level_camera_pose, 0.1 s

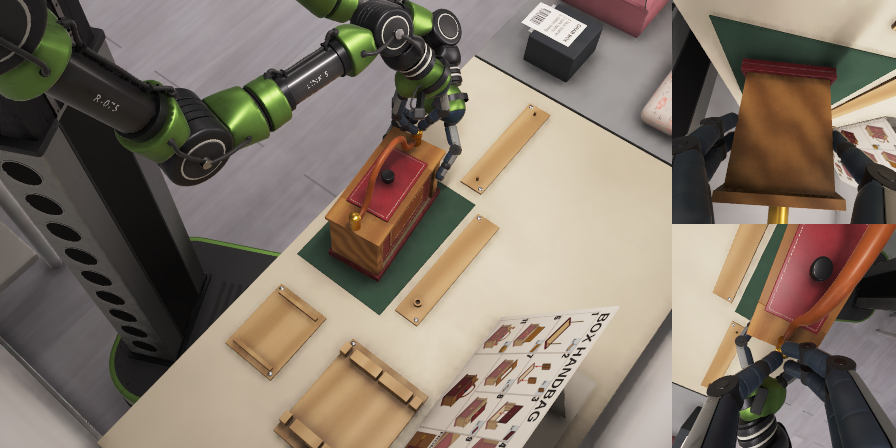R 100 1054 815, -2 100 -1, -100 -2 5, 0, tips 0 -10 146, 12 6 145, -12 6 145. L 101 1168 818, -45 59 -68, 84 0 -55, 95, tips 0 56 145, 12 -56 147, -12 -56 147. Base. Camera 2039, -4 86 50, 100 4 0
R525764454498600499400498505000t500500500i500500500m500500500 L525792454455559432584500445095t500500500i500500500m500500500 B500500500

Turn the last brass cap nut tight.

R526764454500600500407500462000i500501500m500499500 L525792454456559432584500445080t500492501i500507501m500507501
